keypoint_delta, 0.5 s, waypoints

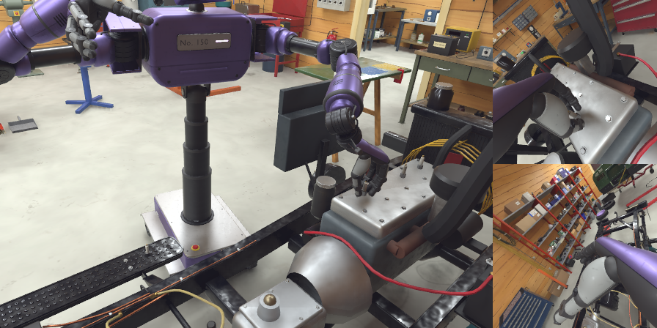R -357 185 1140, 80 27 -54, -59 14 -80, 168, tips 26 -19 216, 37 182 218, 7 183 219, -22 184 213, -49 181 180. L 505 772 1258, 1 100 0, -94 1 -33, 27, tips 26 -55 217, 37 -107 219, 6 -109 220, -22 -106 213, -47 -108 191. Camera 1677, 2 47 88, 100 -5 0

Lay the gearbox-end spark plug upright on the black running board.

R500500501501499498500499499t500500500i500500500m500500500r500500500 L497501503508498541488500460t501499500i499499500m501501500r500498500l499496500
